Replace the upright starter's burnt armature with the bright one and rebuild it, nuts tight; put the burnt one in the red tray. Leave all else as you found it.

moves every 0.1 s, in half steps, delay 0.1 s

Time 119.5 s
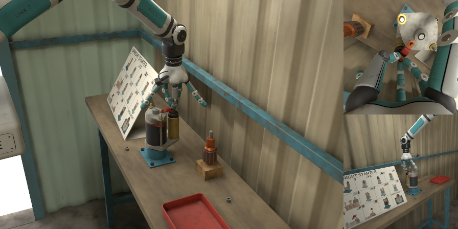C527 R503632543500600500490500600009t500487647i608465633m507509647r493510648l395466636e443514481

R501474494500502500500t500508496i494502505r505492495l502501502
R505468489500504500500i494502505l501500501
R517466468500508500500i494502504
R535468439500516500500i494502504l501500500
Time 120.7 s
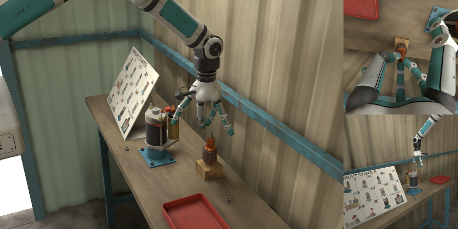C527 R529633502500600500540500592009t500486647i590471644m507510646r493510648l405469643e454510462

R541586429498538499500
R534596441501538498500t500509495m495495497
R527604453501534498500t500510494m495494496r506491494
R519610465499532497500t500511494m494494495r507490493
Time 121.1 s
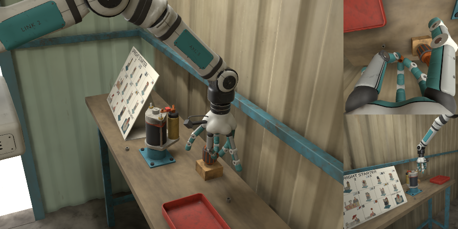C527 R538653488499600500564500577009t500487647i589471645m507510646r493510648l405469643e464523457

R512606477499528497500
R506592487500520500500
R501570494501512498500
R499548497501506498500
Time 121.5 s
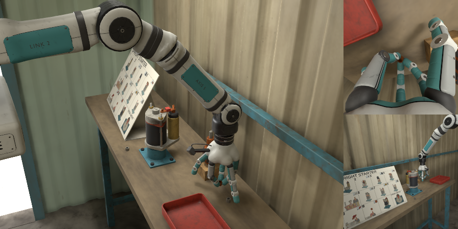C527 R540675484499600500577501564009t500487646i589471645m507509646r493510647l405469643e470542456

R498526499t500506497m497497498r504495497l497499498
R498512499t500501500m500500501r500499500l499500500
Rt500499500m500501500r500501500
Rr499501500
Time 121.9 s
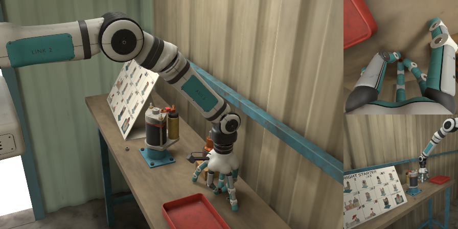C527 R541680483500600500578500562010t500486647i589471645m508510647r493510648l405469644e470548456

Rt500499499m500501499r499501500
Ri502500499m501501499r499502500
Rt500495499i506498497m503505500r496506500l496499497
Rt500493499i512496493m504506500r493510499l490497493
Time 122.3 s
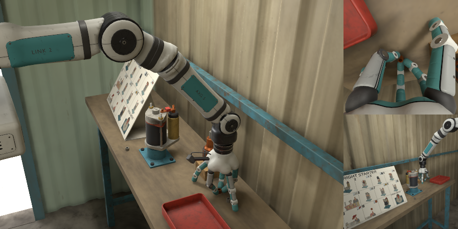C527 R540680484500600500578500562013t500484647i590471644m508511646r492510647l405469643e470549456

R498498499t500494500i513496492m504505501r493510500l487496491
Rt500500501i513496492m502502501r497504500l488496490
R498482499t500499501i510497493m502503501r499502501l494498495
R498460499500498500500t500498500i509497493m502503500l496498497
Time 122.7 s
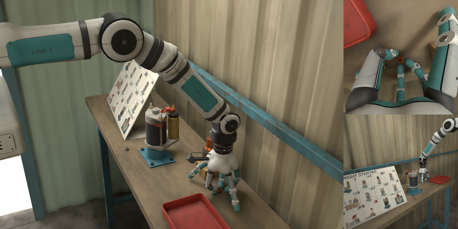C527 R540680484500600500578500562028t500479647i606466635m512516647r486519646l393466635e470549456

R497432501500490500500t500498500
R492410505500478500500l496498496
R487392513500468500500l496499496
R479386522500462500500i501500499
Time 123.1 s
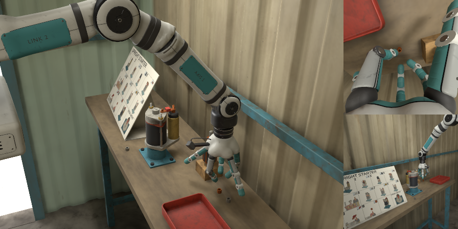C527 R540664485500600500570500571031t500477647i612463630m514519646r486520647l390464631e468537456

R472388534500458500500
R463394548499452502500
R453404560499450502500
R445416570499448502500
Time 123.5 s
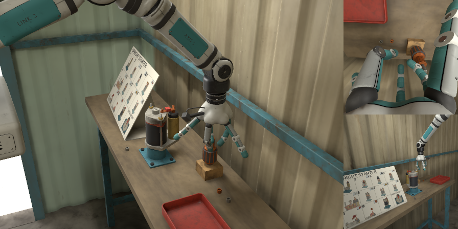C527 R533640494501600500543500590031t500477647i611464631m514519646r486520647l387463629e461517458

R438430577499448502500i502499498
R434444584500448500500
R431458589502450501500
R429470592501452503500
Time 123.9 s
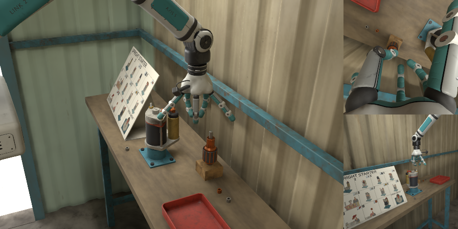C527 R519627512501600500504500600031t500477647i613463629m514519646r486520647l387463629e450506464

R428486594499454502500
R428498594500458500500
R437516583502464501500
R449532563502472501500
